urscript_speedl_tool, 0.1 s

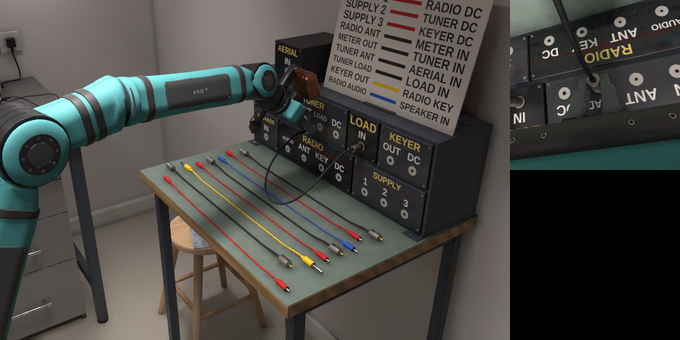R 134 529 1299, 61 68 41, -56 0 83, 17. Camera 688, 0 45 89, 100 1 0

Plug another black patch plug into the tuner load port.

speedl(in_tool([0.000, 0.000, 0.000, 0.00, 0.00, 0.00]), a=5)
rq_move(255)
